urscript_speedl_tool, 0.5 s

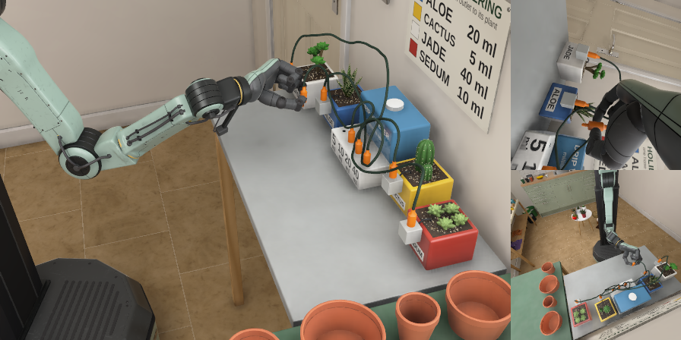R 84 767 1274, 94 33 -8, 16 -22 96, 2, tips 21 39 129, 26 66 131, 8 54 75, -13 52 67. Camera 907, -3 61 79, 100 5 0

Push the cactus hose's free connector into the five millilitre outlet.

speedl(in_tool([0.030, 0.143, -0.107, -0.22, 0.06, -0.08]), a=5)
rq_move(255)
set_thumb([0.000, 0.006, -0.004])
set_index([0.000, -0.004, -0.002])
set_middle([0.000, 0.000, 0.000])
set_ring([0.000, 0.000, 0.000])
